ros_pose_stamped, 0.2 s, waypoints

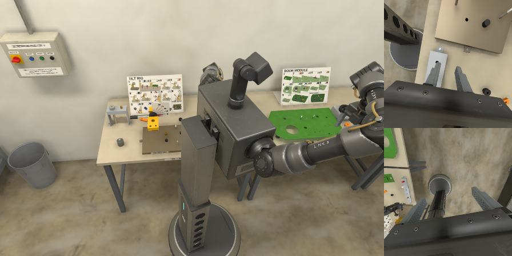R 410 -285 652, 0 0 -100, 0 -100 0, 110. L 133 374 104, -32 9 -94, 28 96 0, 35. Base. Camera -437 -650 1341, 29 64 -71, 92 -39 3
right_pose: {position: {x: 0.4095, y: -0.2846, z: 0.6518}, orientation: {x: -1.000, y: 0.000, z: 0.000, w: 0.001}}
right_gripper: {position: 0.1100}
left_pose: {position: {x: 0.1331, y: 0.3737, z: 0.1041}, orientation: {x: -0.139, y: -0.976, z: -0.024, w: 0.168}}
left_gripper: {position: 0.0355}
base: {forward: 0.0000, left: 0.0000, turn_left: 0.000}

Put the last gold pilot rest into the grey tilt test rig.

right_pose: {position: {x: 0.4095, y: -0.2847, z: 0.6517}, orientation: {x: -1.000, y: 0.000, z: 0.000, w: 0.001}}
left_pose: {position: {x: 0.1635, y: 0.3409, z: 0.0973}, orientation: {x: -0.139, y: -0.975, z: -0.025, w: 0.171}}
